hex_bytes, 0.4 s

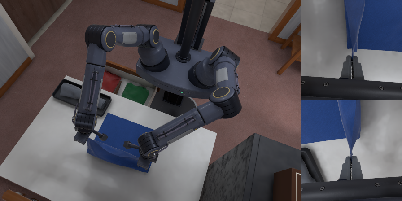R -260 985 325, -21 98 3, -37 -5 -93, 2. L 25 990 217, -2 100 -5, 37 5 93, 2. Base. Camera 1940, 4 88 47, 100 -5 0

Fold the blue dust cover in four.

82A56189D65A806861FFF7F7ABF89C9C5804800FFB800800800
